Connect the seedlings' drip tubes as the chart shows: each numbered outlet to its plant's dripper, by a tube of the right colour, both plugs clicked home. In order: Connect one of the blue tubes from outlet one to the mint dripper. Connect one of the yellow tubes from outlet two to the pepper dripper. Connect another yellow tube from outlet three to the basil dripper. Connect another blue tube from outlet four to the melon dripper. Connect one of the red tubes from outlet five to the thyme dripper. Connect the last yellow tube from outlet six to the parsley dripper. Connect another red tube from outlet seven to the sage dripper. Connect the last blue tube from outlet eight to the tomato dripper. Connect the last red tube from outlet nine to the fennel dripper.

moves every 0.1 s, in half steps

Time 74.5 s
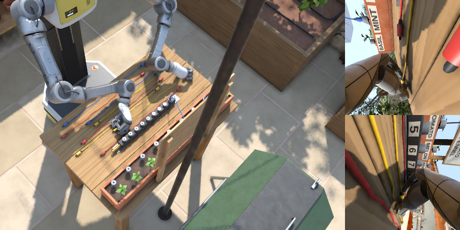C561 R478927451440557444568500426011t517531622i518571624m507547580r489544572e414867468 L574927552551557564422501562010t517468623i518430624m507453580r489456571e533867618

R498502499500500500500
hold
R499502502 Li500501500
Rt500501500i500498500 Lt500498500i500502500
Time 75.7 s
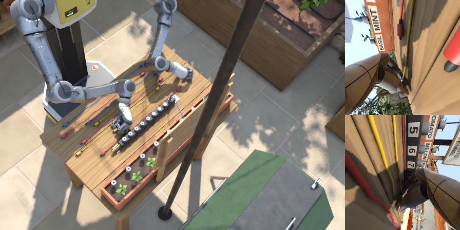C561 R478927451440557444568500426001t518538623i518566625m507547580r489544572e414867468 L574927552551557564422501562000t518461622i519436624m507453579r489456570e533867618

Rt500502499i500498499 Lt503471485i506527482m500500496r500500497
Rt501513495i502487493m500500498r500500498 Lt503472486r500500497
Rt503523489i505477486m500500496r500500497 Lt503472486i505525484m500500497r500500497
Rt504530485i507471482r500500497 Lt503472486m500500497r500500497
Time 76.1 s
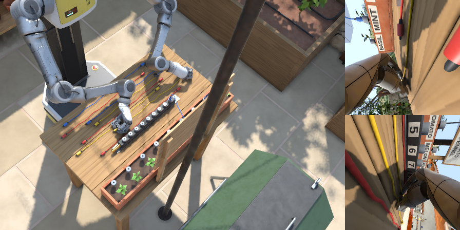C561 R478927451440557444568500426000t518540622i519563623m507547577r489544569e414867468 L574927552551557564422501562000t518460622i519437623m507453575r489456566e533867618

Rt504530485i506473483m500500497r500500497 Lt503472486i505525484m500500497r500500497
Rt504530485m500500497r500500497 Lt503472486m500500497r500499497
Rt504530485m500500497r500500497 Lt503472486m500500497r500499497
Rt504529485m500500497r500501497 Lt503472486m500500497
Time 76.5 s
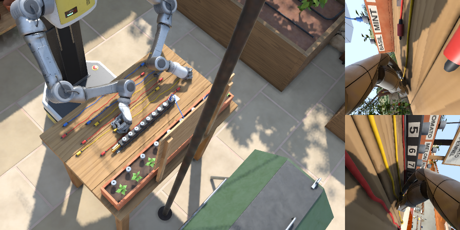C561 R478927451440557444568500426000t518540622i519563624m507547574r489544565e414867468 L574927552551557564422501562000t518460622i519437623m507453571r489455562e533867618

Rt504529485m500500497r500501497 Lt503472486m500499497r500499498
Rt504529485m500500497r500501497 Lt503472486
R498498499t504529485m500500497r500501497 L498494499t503472486m500499498r500499499
R498490499t504529485m500500497 L496488498t503472486m500499499r500499499
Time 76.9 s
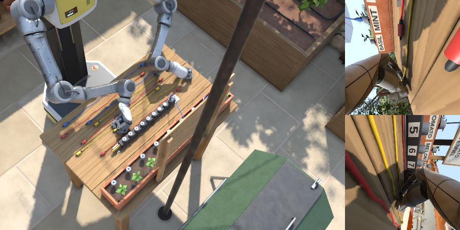C561 R478927451439557444568500426000t518540622i519563624m507547570r489545562e414867468 L574926552551557564422500562000t518460622i519437623m507452568r489454561e533867619

R500478500t504529485m500501498r500501498 L497476497t503474487i505524485
R500468504t503525488i505477486m500501498r500501499 L496468498t502480490i503519489m500499499r500499499
R499464506t502519492i504482491m500501498r500501498 L496464500t501485493i502514493m500499498r500499498
R500468504t502515494i503486493m500501498r500501499 L496466500t501487495i501512495m500500499r500499499
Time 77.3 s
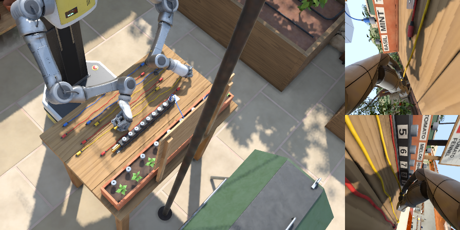C561 R478920452440557444568500427000t518540623i519563624m507548567r489547559e414865466 L574920552551557564422501562000t518460622i519437623m507451566r489453559e534865619

R500480500t502515494m500501499 L496478498t501487495i500512494
Rt502515494 Lt501487495m500500501r500500501
Rt502514494i502486493m500500501 Lt501487494m500500501
R497498501t501514494r500500501 Lt501487494
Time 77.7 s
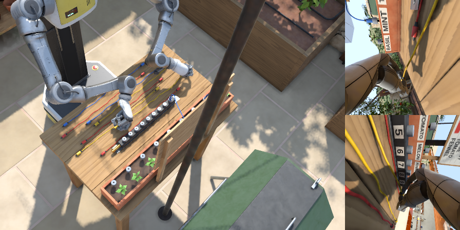C561 R479919452439557444568500426000t518540622i519563624m507549567r489547559e414865465 L574918551551557564422501562000t518460622i519436624m507451567r489453560e535864619

R497496501t502514494 L497496501t501487494
R501488503502502495500t501515494 L499488502495498502500t501487494
R505478504507504488500 L502476505489496506500t501487495
R508462508512504479500e491488485 L505462509480494511500t501487495e514480528
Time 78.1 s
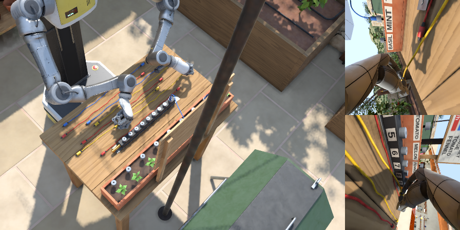C561 R480916452442563448566499425000t518540623i519563624m507549567r489547560e413864465 L574915552548563561421502561000t518460622i519437623m507451567r489453560e535864621

R510446511514506473500e487486481 L508448512470492513500t501487495e516474538
R512440512517508471500t502516493i503485492e485490485 L508438512468490514500t501486495
R514440513518510469500t502519492i503482491e484492486 L510436513468490514500t502485494i503513494
R513438510518510469500t503522490i504480488 L510436513466490513500t502482492i503516492
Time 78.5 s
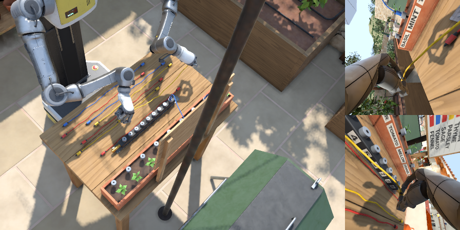C561 R484904456456581460561494421000t518540622i525563624m507549567r489547560e409862461 L576903554537581546416507554000t518460622i519437624m507451567r489453560e539858631

R513440510518508469500t503524489i502477486 L510440513466490513500t502480491i503518490
R512440512519508467500t503523489i499478486 L510438513468490514500t503477489i504521488
R512440512519508467500t504524489 L509438515468490514500t503475487i503523485
R513442510518508469500t503519491i504482490r500500499 L510438513465490515500t503476489i499523486
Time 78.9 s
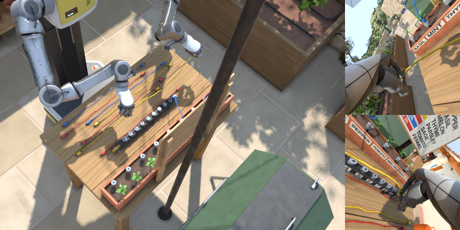C561 R488891459476594476554492416000t518540623i519563624m507549567r489547560e405862460 L578891556524594526411511545000t518460622i519437623m507451567r489453560e539854642

R516444507518510469500t502514494i502486493e496500498 L516442509465490515500t502481491i502518490m500500499e502478536
R529450504518510469500e502498501 L530446496468490514500t502487494i502512494r500500499e506478522
R539460500518508469500t502515494e507502505 L547450482468490514500t502487495
R551468494519508467500t502515494r500500501e512506507 L562454468466490513500t502487495m500500501r499500500
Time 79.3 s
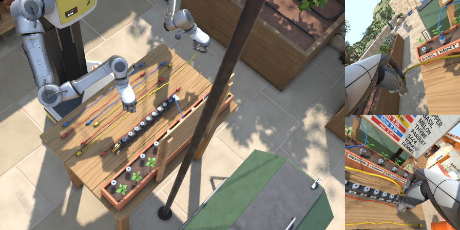C561 R496881460498600491546493412000t518540623i519563624m507549567r489547559e405862460 L586880553512599502407511535000t518460622i519436624m507451566r489453559e540849648

R557474490519508467500t502518493i503484492 L570456461466490513500t502484494i501515493r500500501
R559474491517508466500t503521491i504481490 L572456460466490513500t503481492i503517491
R559474491517508466500t503523489i504479488 L575456459466490513500t503478490i504520489
R558474493517508466500t504526487i505476485 L573458458464490512500t503476488i504522487
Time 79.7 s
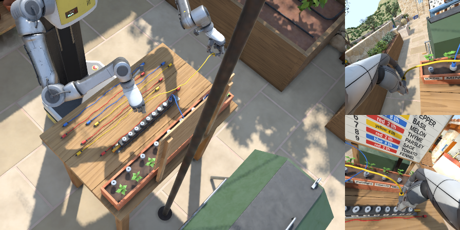C561 R511876459522597505539496408000t518540623i519563624m507549567r489547560e409864463 L602871543501597477404507526000t518459622i521436624m507451567r489453560e542848642

R558476493517508466500t504528485i506474483 L571458457464490512500t504474486i503525484
R556490503516508470500t504529485i505473482 L557468460468490512500t504473485i504526483e509496454
R551506518514508473500t504529485 L538476460472492509500t504473485
R545530542510506478500t504529484e516530538 L507490459478494506500t504473485
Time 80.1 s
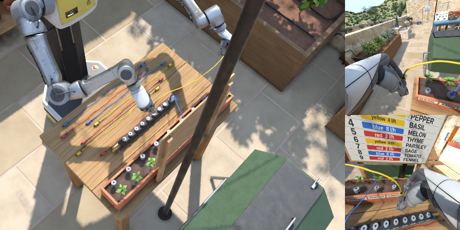C561 R524875461542590514533500406000t518540623i519563624m507549567r489547560e414867468 L613865533494589456402503518000t518459622i519437623m507451567r489453560e544848633

R540552562507504484500t504529484e515536544 L482504461486494502500t504473485
R537562573506502487500t504529485e516540553 L465512460490496502500t504474487i505524486
R536568577505502489500t504529485e518542558 L459514460489496504500t503480491i504519490m500500499r500500499
R538568578505502489500t504529485e517538560 L461514461489496504500t502485493i502514493
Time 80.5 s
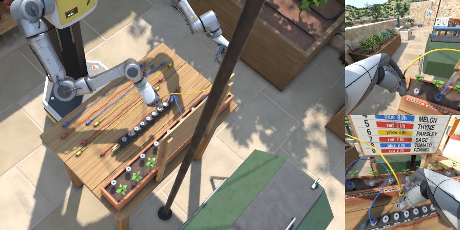C561 R534889477550585517531501405000t518540623i519563624m507549567r489547560e417876479 L607867524493585448401501515000t518460622i519437624m507451567r489453559e542853628

R535568574505504489500t504529485e515524544 L462514463489498504500t502487494i502512494
R528562560504502491500t504529485e512508523 L468510468490498502500
R518560543503500493500t504529485e506510520 L475506478m500500501r500500501
R507554523t504529485e500514520 L484502486497500501500
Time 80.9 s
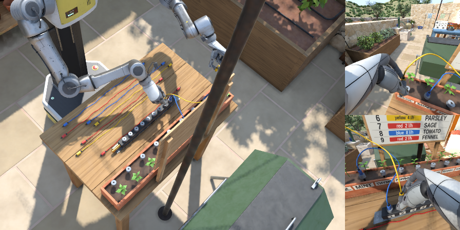C561 R540903489554582519530502405000t518540623i519563624m507549567r489547560e419880486 L601869518493582444401501513000t518460622i519437623m507451567r489453559e539858625

R499548508t504529485e495512515
R497532501t504527486i505475484e496506509
R497520501t503522490i504479488m500500499r500500499e499504506
R496510498t503516493i503484492e501502503
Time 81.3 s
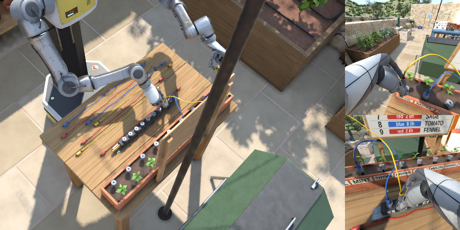C561 R540910490555582519530502405000t518540623i519563624m507549567r489547560e418882489 L601870518492582443401500514000t518460622i519437623m507451568r489453560e539859625

Rt502514494i502486493e503500499
hold
Rm500500501
hold
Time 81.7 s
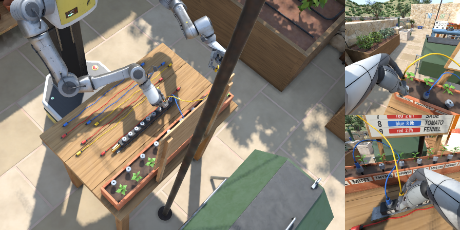C561 R540910489555582519530502405000t518540623i519563624m507549567r489547559e418882489 L601870518492582443401500514000t518460622i519437623m507451568r489453560e539859625

hold
hold
hold
hold
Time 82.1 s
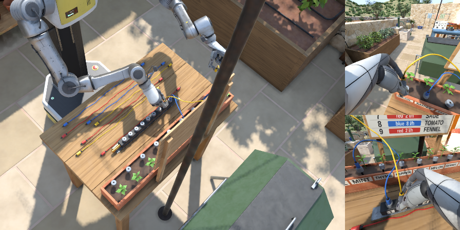C561 R540910489555582519530502405000t518540623i519563624m507549567r489547559e418882489 L601870518492582443401500514000t518460622i519437623m507451568r489453560e539859625

hold
hold
R497500501
R498502499
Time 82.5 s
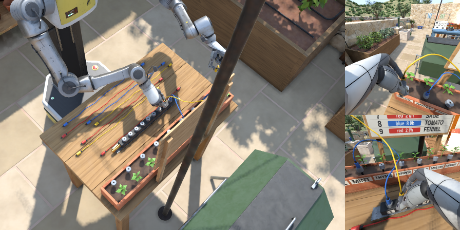C561 R540910489555582519530502405000t518540623i519563624m507549567r489547559e418882489 L601870518492582443401500514000t518460622i519437623m507451568r489453560e539859625

R498504499
R498506499
R496508500
R496506500
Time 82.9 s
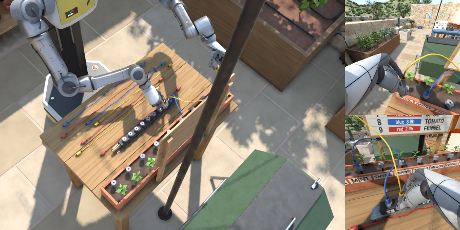C561 R540912489555581519530502405000t518540622i519563624m507549567r489547559e418883489 L601870518492582443401500514000t518460622i519437623m507451568r489453560e539859625

R497504501t503516493i503485492r500500501
Rt503519492i504482490
Rt503521491i504480489
Rt504524489i505477487
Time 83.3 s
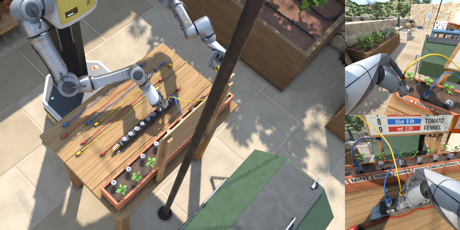C561 R540912489555581519530502405000t518540622i519563624m507549567r489547560e418883489 L601870518492582443401500514000t518460622i519437623m507451568r489453560e539859625

Rt504527487i505475485
R497502501t504529485i506473482
R497504501501500503500t504529485
R498508499t505529485
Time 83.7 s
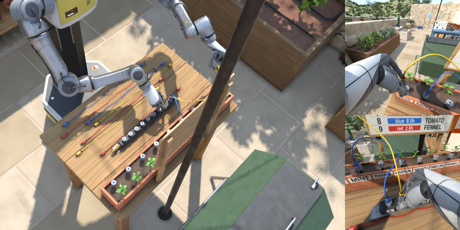C561 R540912489554582519530502405000t518540622i519563624m507549567r489547560e418883489 L601870518492582443401500514000t518460622i519437623m507451568r489453560e539859625

R500512500t505529485
R499512502t505529485
R499514502t505529485
R499516502t505529485
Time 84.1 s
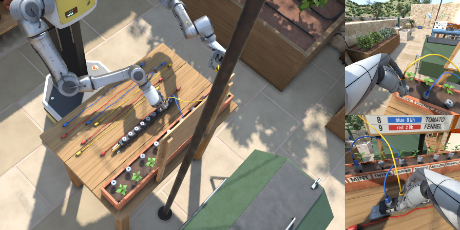C561 R540913489554582519530502405000t518540622i519563623m507549567r489547560e418883490 L601869518492582443401500514000t518460622i519437623m507451568r489453560e539859624

R499518502t505529486
R499520502t505529486i506473483
Rt505529486
Rt505529486
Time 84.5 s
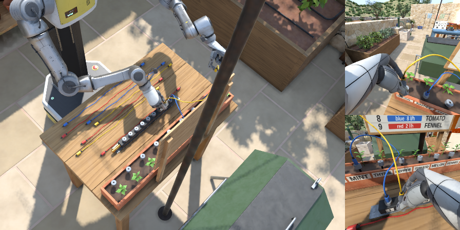C561 R540914489554582519530502405000t518540622i519563623m507549567r489547560e418883490 L601870518492582443401500514000t518460622i519437623m507451568r489453560e539859624

Rt504529486
Rt504529486
Rt504529486
Rt504529486
